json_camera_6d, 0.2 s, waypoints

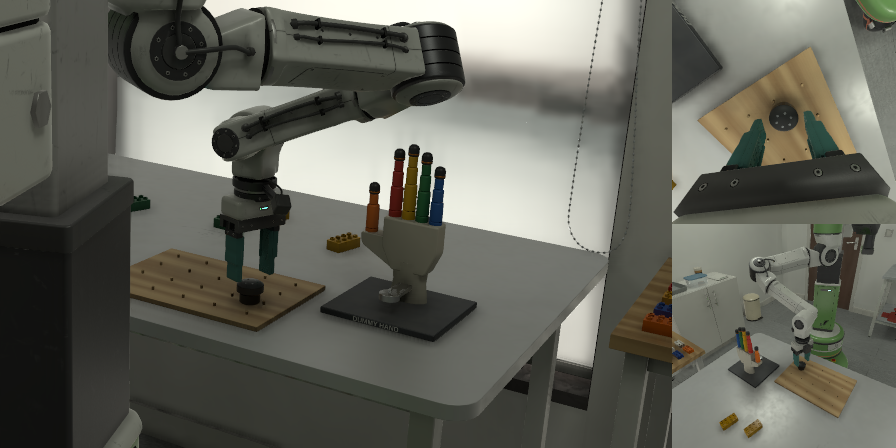R -136 72 1729, -7 96 29, -74 15 -66, 55. Base. Camera 651, 6 -95 -29
{"arm": {"position": [-0.136, 0.072, 1.729], "rotation": [0.672, 0.256, -0.695, -0.737, 0.147, -0.659], "gripper": 0.055}, "base": [0.000, 0.000, 0.000]}

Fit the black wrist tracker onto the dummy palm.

{"arm": {"position": [-0.136, 0.076, 1.731], "rotation": [0.673, 0.257, -0.694, -0.737, 0.152, -0.658], "gripper": 0.055}, "base": [0.000, 0.000, 0.000]}
